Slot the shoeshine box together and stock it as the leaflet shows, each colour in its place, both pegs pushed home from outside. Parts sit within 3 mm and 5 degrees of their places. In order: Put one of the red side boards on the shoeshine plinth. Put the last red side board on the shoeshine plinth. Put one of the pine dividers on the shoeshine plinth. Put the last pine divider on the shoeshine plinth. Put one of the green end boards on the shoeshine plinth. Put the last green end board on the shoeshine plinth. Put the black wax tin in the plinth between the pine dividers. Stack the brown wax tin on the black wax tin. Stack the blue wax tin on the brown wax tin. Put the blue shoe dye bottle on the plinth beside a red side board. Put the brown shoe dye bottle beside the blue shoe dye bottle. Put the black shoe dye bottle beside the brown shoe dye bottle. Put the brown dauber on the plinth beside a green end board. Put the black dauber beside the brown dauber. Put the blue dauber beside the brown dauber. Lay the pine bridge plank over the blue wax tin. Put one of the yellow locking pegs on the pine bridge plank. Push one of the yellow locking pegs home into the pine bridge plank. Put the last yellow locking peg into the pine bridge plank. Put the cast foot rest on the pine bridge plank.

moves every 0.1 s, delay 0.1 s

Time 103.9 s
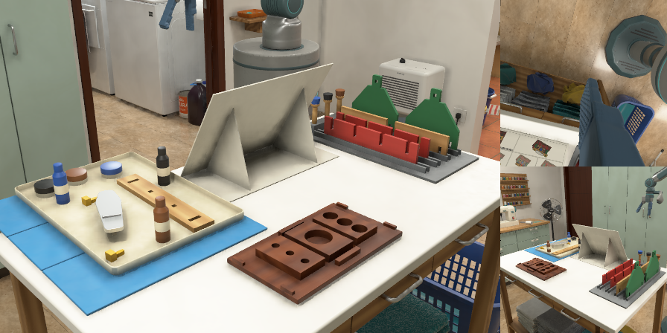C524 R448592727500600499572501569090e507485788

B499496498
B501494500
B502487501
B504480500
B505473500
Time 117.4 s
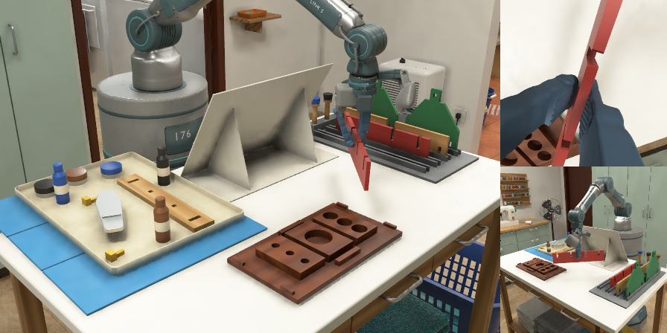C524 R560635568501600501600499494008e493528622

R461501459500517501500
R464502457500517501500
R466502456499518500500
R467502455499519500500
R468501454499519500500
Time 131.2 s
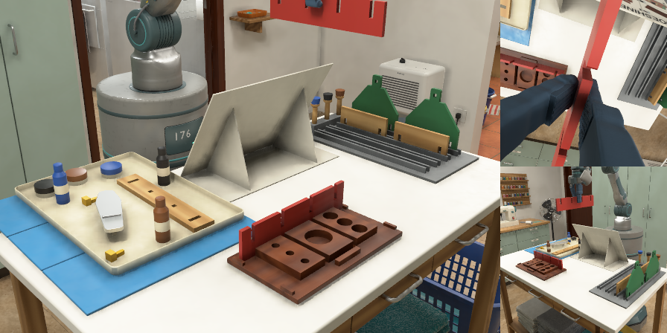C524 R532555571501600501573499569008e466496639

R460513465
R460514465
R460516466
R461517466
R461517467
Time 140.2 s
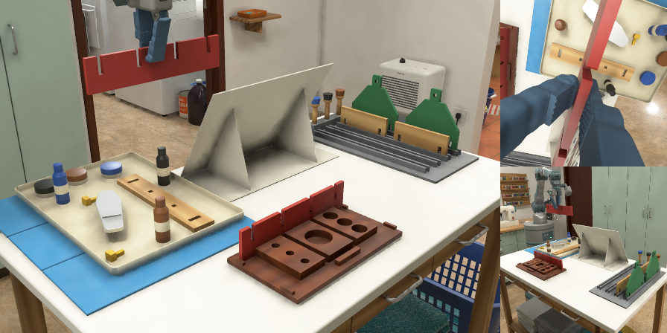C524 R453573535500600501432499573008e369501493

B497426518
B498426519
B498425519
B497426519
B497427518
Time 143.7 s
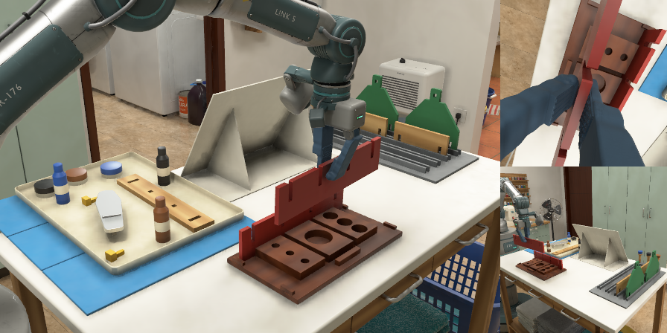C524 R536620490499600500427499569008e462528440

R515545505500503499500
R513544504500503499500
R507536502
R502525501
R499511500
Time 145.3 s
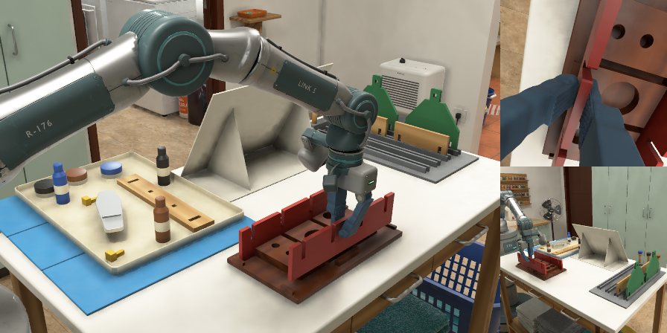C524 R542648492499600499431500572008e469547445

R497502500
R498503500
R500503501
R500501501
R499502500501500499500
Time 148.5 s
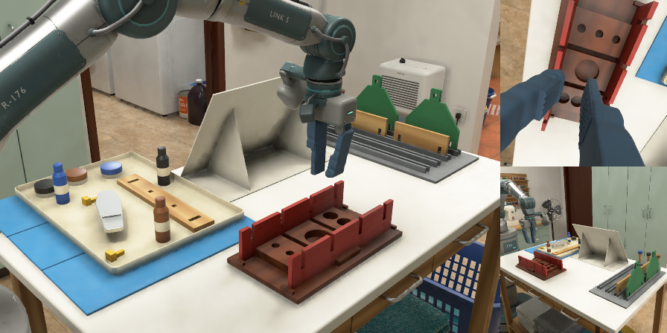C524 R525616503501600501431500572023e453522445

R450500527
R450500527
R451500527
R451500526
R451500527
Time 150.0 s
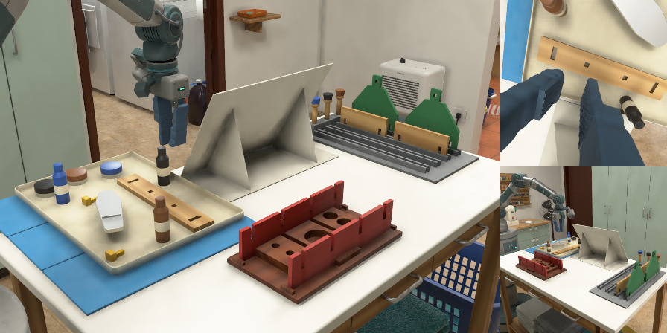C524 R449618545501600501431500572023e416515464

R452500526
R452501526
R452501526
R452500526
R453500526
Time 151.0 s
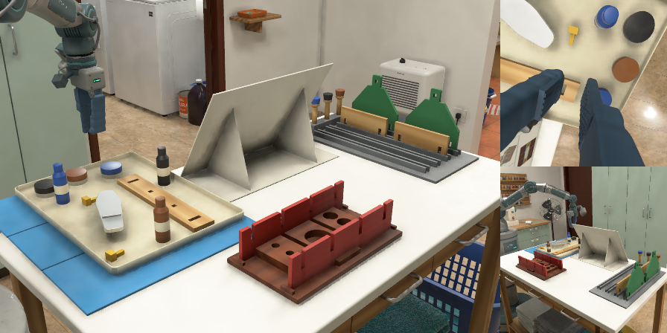C524 R402623571501600500431500572023e395530480

R499499499
hold
hold
hold
R501498498
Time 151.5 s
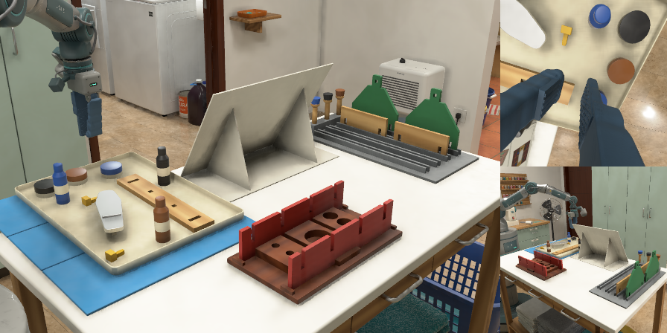C524 R402624572500600501431500572023e395530480

R502498497
R502498497
hold
hold
hold
B500503499
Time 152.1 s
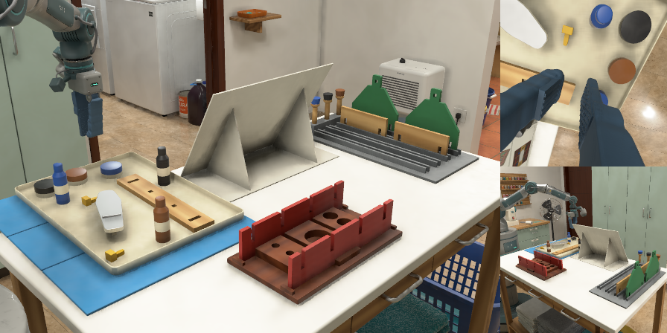C524 R402624571500600501431500572023e396530480

B500509497
B500517494
B499524492
B499530489
R500498498 B500536487
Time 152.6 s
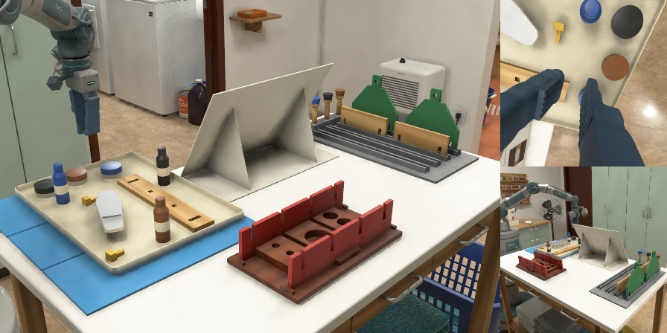C524 R398624576500600501433500574023e390530485

B500543485
B499549484
B499554482
B500558480
B500562478
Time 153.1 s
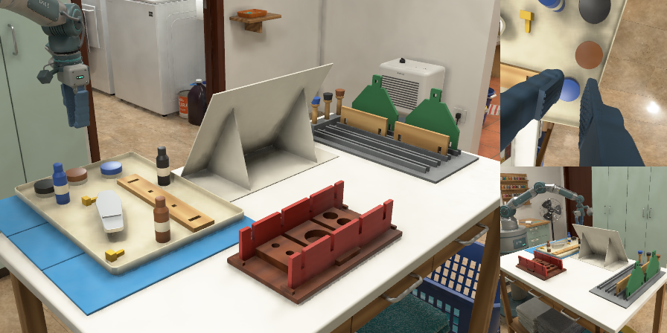C524 R389624591500600501437500578023e374530500

B499566477
B499569476
B500572476
B500573475
B500574474
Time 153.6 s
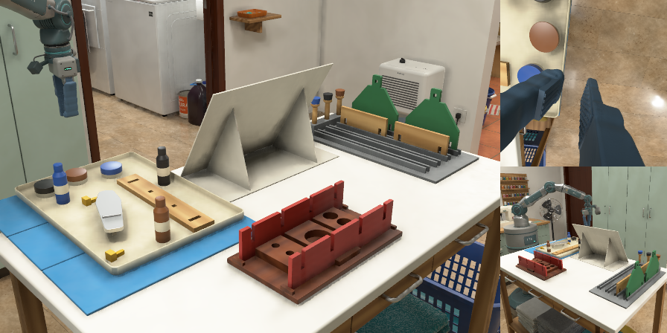C524 R376624614501600501445500584023e355530523

B500574474
B500574475
B500573475
B499571476
B499568476
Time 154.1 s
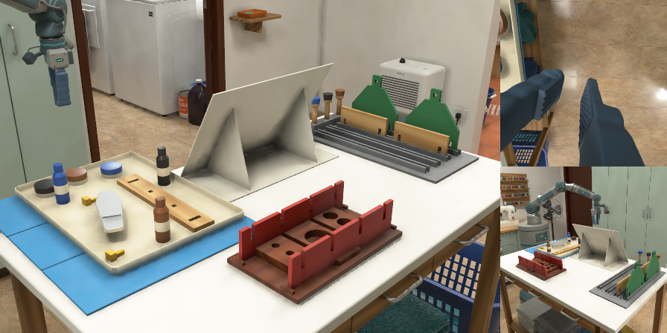C524 R367624635501600501453500588023e337530548

B500565477
B500562479
B500558480
B499553482
B499548484
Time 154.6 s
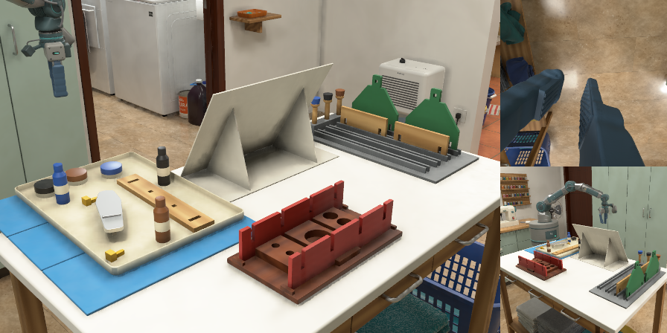C524 R361624654501600501460500592023e324530570

B499542486
B500536487
B500529489
B500523492
B500516495
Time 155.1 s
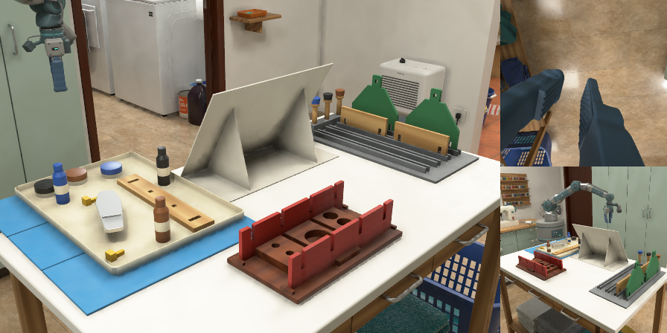C524 R358624665501600501464500593023e317530583

B500509497
hold
B502503497
B505507494
B508512490
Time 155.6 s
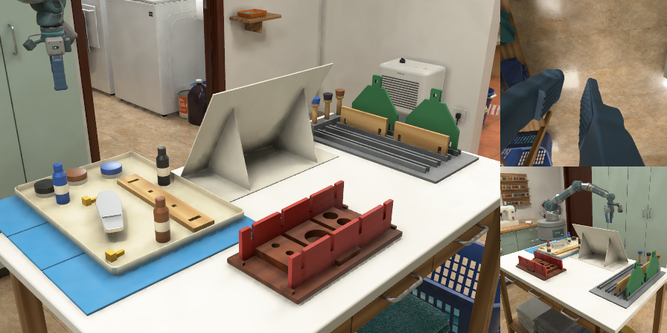C524 R360623668501600501465499594023e317530586

B511517487
B515521483
B518525479
B520529476
B523533474
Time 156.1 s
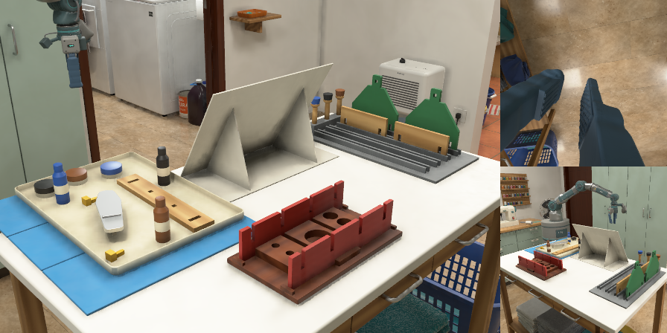C524 R371624676501600501471500596023e323530598

B526536471
B528539467
B531543464
B533546462
B535549460
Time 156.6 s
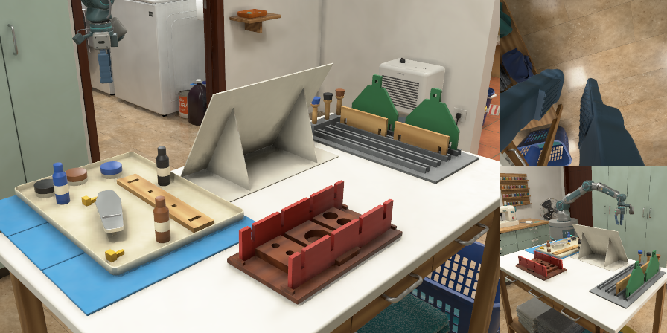C524 R394624688501600501483499599023e337530617

B537551458
B539554456
B540556455
B542557453
B543558451
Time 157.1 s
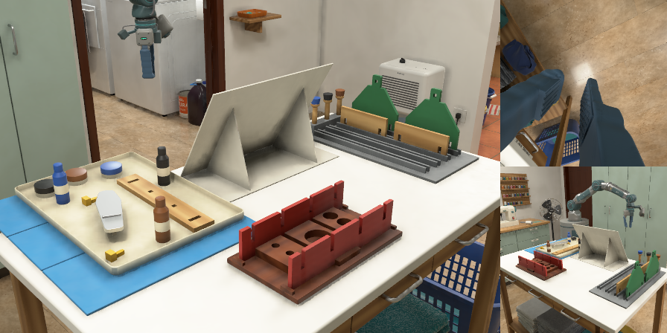C524 R431624702501600500502500600023e359530639

B544560450
B545561450
B545561450
B545561449
B545561449
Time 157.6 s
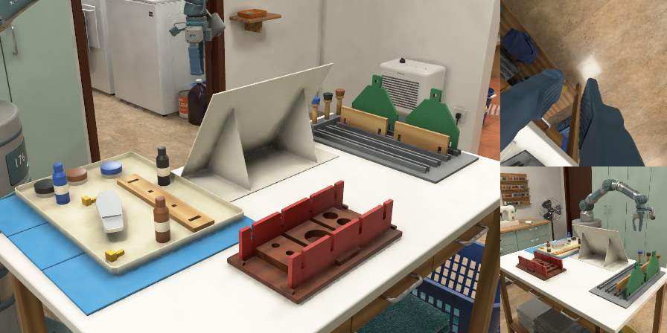C524 R466624708501600500519500598023e388530660

B545561450
B545560450
B544559451
B543558452
B541557453
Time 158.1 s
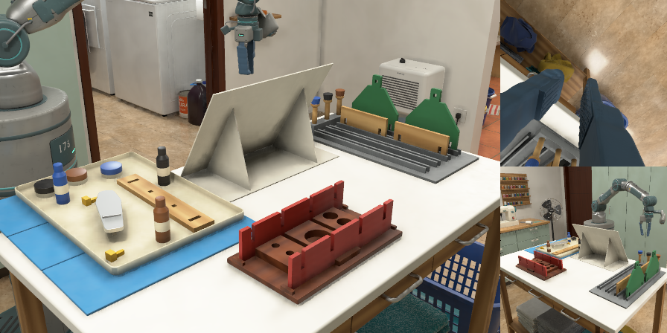C524 R509624707501600500538500593023e420530675

B540555455
B538553457
B537550458
B535548460
B532545463
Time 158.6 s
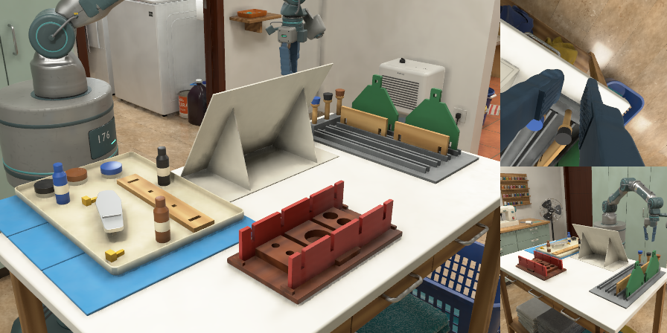C524 R539624701501600500551500586023e449530683

B529542466
B527538469
B525535471
B523531474
B520528477
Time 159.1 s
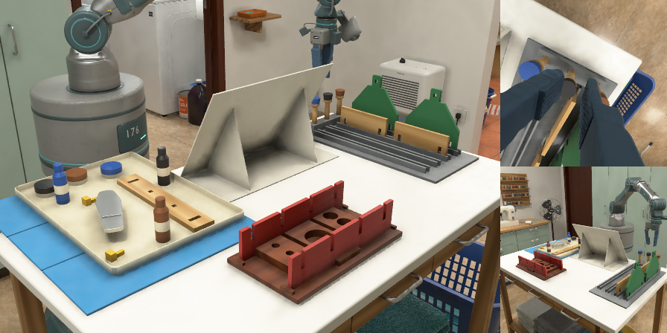C524 R562624694501600500560500580023e471530685

B516524481
B513519484
B510515488
B507511492
B504507495
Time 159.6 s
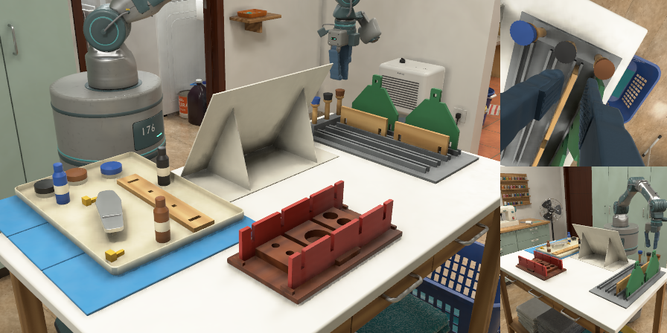C524 R573624689501600500564500576023e481530686

hold
hold
hold
hold
hold
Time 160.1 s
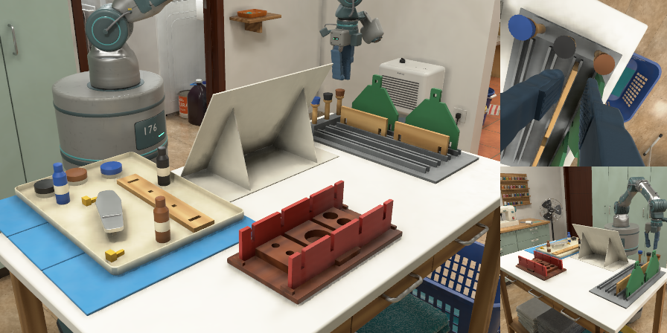C524 R573624689501600500565500576023e482530686

B505502495
B517508483
B531514468
B542519456
B550521449
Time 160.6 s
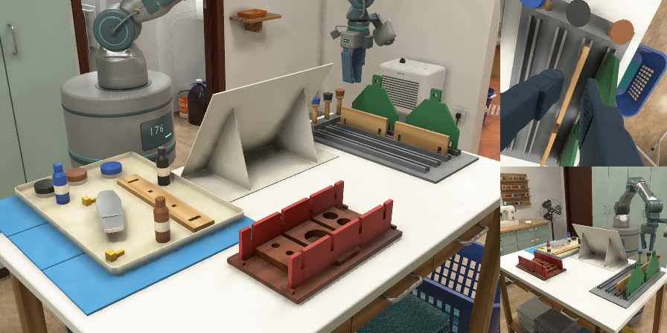C524 R586624672501600499571500571023e495531677

B552522447
B549521450
B541518458
B529513470
B515506485
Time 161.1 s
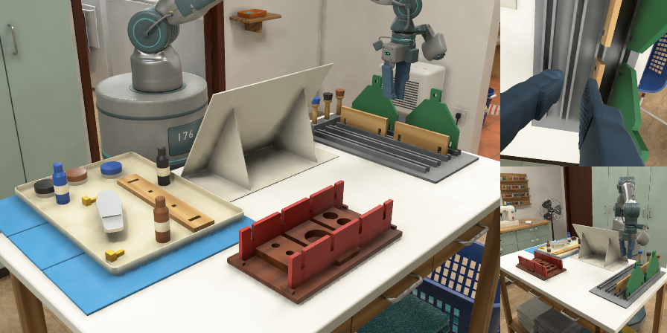C524 R606624636501600500581500558023e516529656

hold
hold
hold
hold
hold
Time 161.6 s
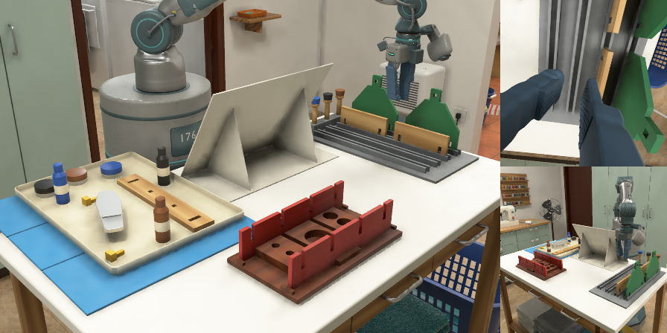C524 R606624635501600500582500558023e517530655

hold
hold
R505504503496498497500
R513510507492495494500
R519515511489493492500
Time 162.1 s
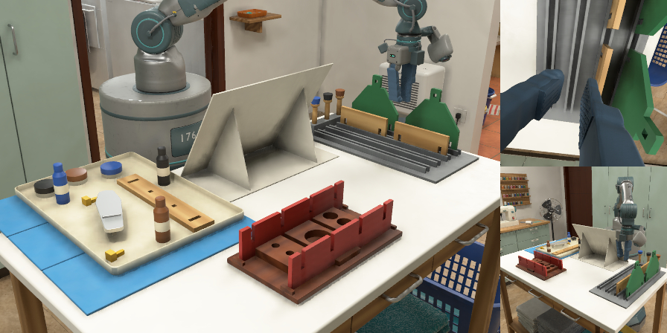C524 R609626636505600494580500560023e517530657

R522516511488492490500
R519514509490493491500
R513509507492495493500
R507504504
R501500501499499498500
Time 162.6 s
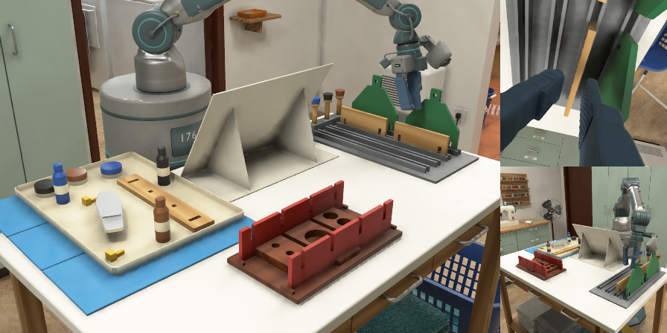C524 R618633640518596480573500568023e519532664

hold
R498498500
R498500501
R498507500
R497515498
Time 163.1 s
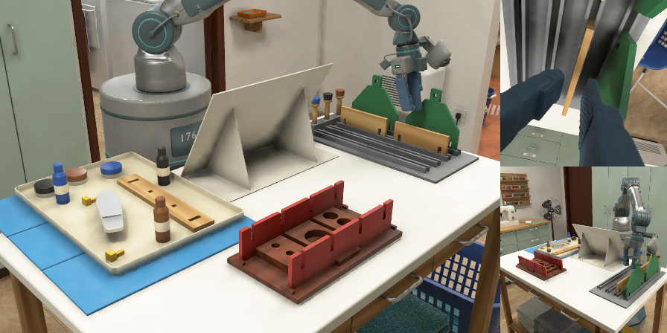C524 R618634640519596480573499568023e519532663

R497523498499500499500
R498527499
R498527501
R498523500500500500500
R497515499
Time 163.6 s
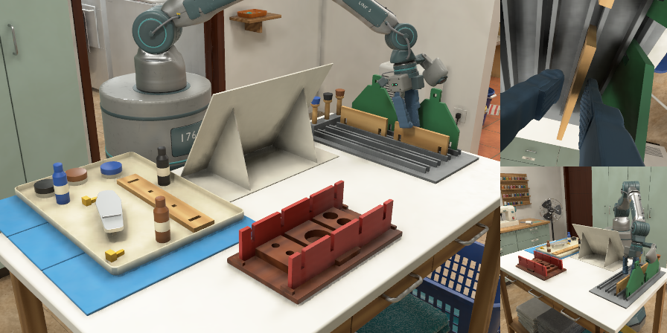C524 R618648640520596480573500568023e523538663

R496508498
hold
hold
hold
R498499500500500500477
hold
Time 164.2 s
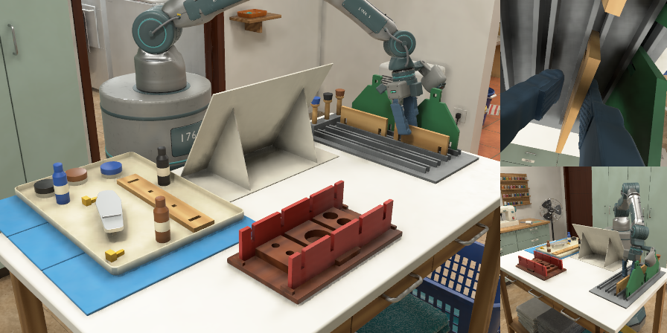C524 R617651639520596480573500568023e523539663

hold
R499498500
hold
hold
R498492500
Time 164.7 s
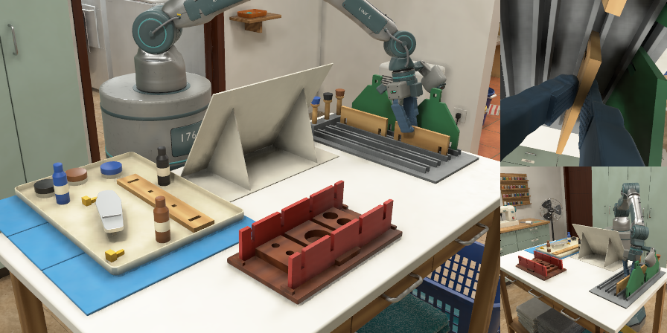C524 R617651639519596480573500568008e523539663

R498480500
R496472495
R490470487
R482476475
R474484464
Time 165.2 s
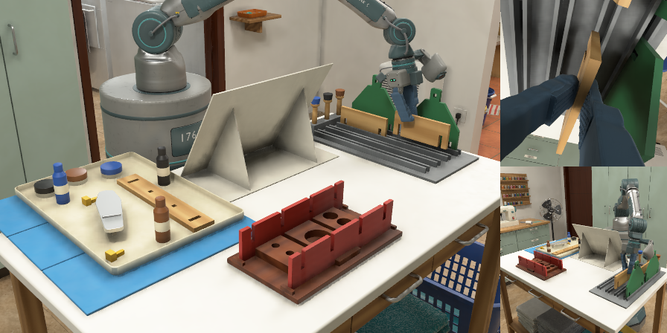C524 R613639634520596480573499568008e518531660

R469490457
R468492455
R469491455
R469492455500500501500
R468492455
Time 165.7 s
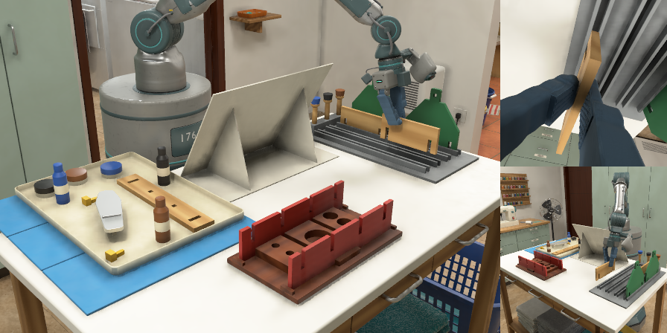C524 R598635610520596480573499569008e509521648

R468492455500500500500
R468491455
R468491455
R468492455
R469492456500500500500
